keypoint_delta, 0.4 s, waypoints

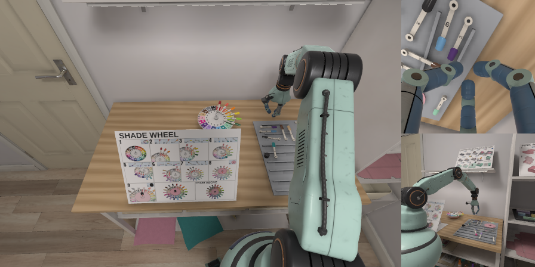R 353 643 647, 3 100 0, 3 -1 100, 16, tips 0 -16 147, 14 8 147, -15 9 147. Base. Camera 741, 0 78 62, 100 0 0

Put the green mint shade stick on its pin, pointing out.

R643531507526499506505498512t500500500i500500500m500500500 B500500500
